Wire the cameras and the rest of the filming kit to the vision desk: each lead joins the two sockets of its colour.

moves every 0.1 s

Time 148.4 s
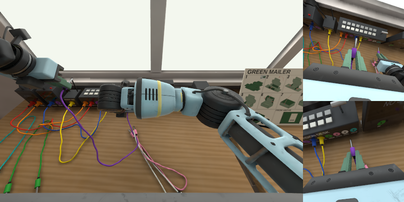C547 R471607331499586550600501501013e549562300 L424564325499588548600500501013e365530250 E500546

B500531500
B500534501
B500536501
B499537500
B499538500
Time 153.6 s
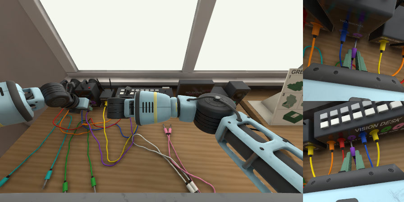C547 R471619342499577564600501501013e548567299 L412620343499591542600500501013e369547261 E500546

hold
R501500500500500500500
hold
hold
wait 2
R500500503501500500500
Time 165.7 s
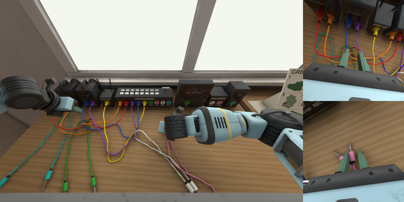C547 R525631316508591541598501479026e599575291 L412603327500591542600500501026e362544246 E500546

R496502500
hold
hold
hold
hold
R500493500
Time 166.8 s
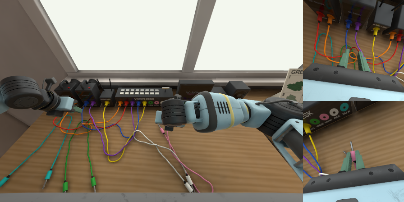C547 R520616322505591542599500487013e594567296 L412603327500591542600500501026e362544246 E500546

R470495545500490500500e475493510
R474504546500491501500e477499507 L500500500
R484513537501494501500e483504504
R493516526501496500500
R498514515
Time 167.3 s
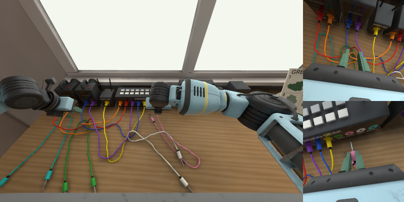C547 R509618341500591542600500500013e584566299 L412603326500591542600500501026e362544246 E500546

R500508508
R500503503
hold
hold
hold
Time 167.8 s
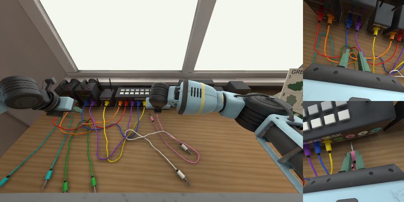C547 R508620344500591542600500501013e583567299 L412603326500591542600500501026e362544246 E500546

hold
R501500503502500500500
R502500506503500500500
R501500508
R500500509
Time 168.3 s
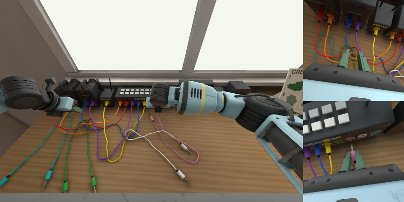C547 R509620346500590544600500501013e583567299 L412603326500591542600500501026e362544246 E500546

R500500508
R500500507
hold
hold
hold
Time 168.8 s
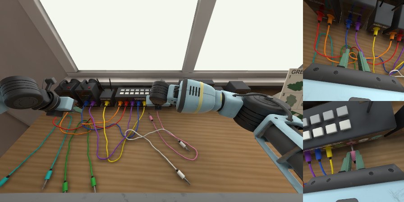C547 R509620349500590544600500501013e582567299 L412603326500591542600500501026e362544246 E500546

R500500506
R500500512
R500500515
R500500518501500501500
R500500523
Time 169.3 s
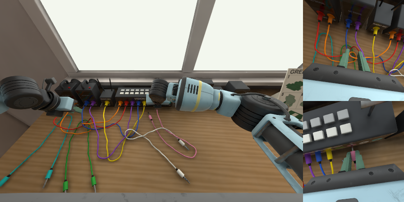C547 R509621352500591542600500501014e580567301 L412603327500591542600500501026e362544247 E500546

R501500526
R501500525
hold
R500499505e501496501
R500499502
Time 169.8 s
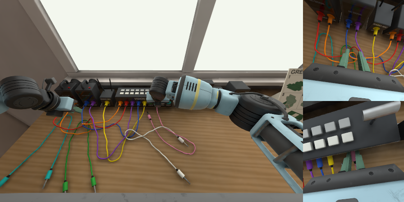C547 R509621355499590543600500501014e580566300 L412603327500591542600500501026e362544246 E500546

R500499501
hold
hold
R500499500
R500499499501500500513
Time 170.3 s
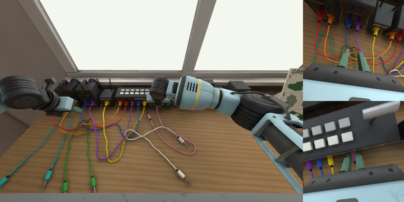C547 R509621355499590544600501501013e580566300 L412603326500591542600500501026e362544246 E500546

hold
hold
hold
R500499500 L501500500500501500494
R500493498499500500500 L508500499500503500500
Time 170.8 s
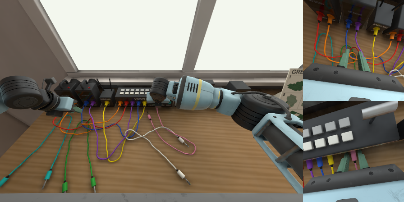C547 R509620354499590544600501501026e581566300 L412603326500591542600500500024e362544246 E500546

R502484493 L519500497499507500500
R513475483499500500500 L538500494497513500500
R527469473 L553501492496518501500e515489531
R539474468 L560501491495520501500e520486537
R546483465499500500500 L562501491495521501500
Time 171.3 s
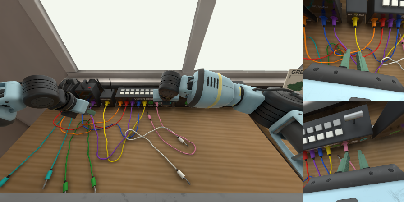C547 R519608344499590544600501501026e594561297 L434604324509593536597500475020e368540258 E500546

R549490464 L561503490495521502500
R548491465e548493474 L560503491496520502500
R540494471e539493476 L560504491496520502500
R530496479e528495480 L560505491496520502500e542493539
R518498487 L560507491496520503500e546494537
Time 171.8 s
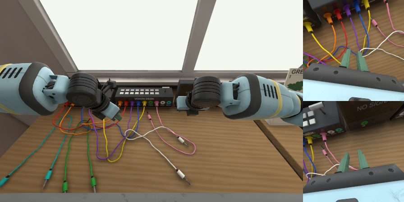C547 R540603329499590543600501501026e616558285 L463605319516596524583501444020e386536280 E500546

R509499493499500499500 L560508491497520503500e549498534
L559511491497520503500e552504531
R501500500 L556513492497518502500e552507526
L543517494498513502500
R500499500 L527517496500507501500
